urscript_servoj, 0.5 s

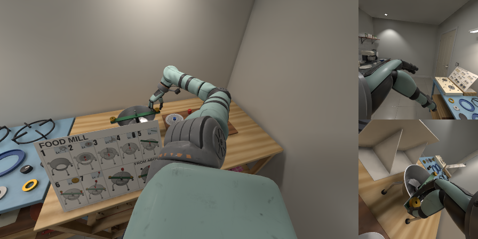R joints -33 69 38 81 139 -95 -45, 230 -622 167, 0 0 -100, 77 64 0, 24, tips 13 19 105, 18 57 106, 3 55 106. L joints 29 123 18 133 -122 70 -71, 389 249 586, 70 -47 -54, -67 -69 -27, 81, tips 13 10 103, 18 -89 104, 3 -89 105. Torso joints 355. Base. Head -80 43. Camera 20 -83 631, 11 -72 -69, -98 -17 3
servoj([-0.5821, 1.2083, 0.6678, 1.4105, 2.4298, -1.6535, -0.7838]) # right
rq_move(179) # right
set_thumb([0.013, 0.019, 0.105]) # right
set_index([0.018, 0.057, 0.106]) # right
set_middle([0.003, 0.055, 0.106]) # right
servoj([0.4994, 2.1392, 0.3116, 2.3253, -2.1282, 1.2144, -1.2472]) # left
rq_move(0) # left
set_thumb([0.013, 0.010, 0.103]) # left
set_index([0.018, -0.089, 0.104]) # left
set_middle([0.003, -0.089, 0.105]) # left
set_torso([0.355])
set_base([0.000, 0.000, 0.0000])
set_head([-1.3969, 0.7544])

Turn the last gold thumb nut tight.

servoj([-0.6633, 1.1626, 0.7253, 1.5231, 2.2809, -1.4647, -0.6111]) # right
rq_move(235) # right
set_thumb([0.014, 0.026, 0.103]) # right
set_index([0.017, 0.049, 0.104]) # right
set_middle([0.004, 0.050, 0.104]) # right
servoj([0.5008, 2.1387, 0.3116, 2.3258, -2.1281, 1.2156, -1.2477]) # left
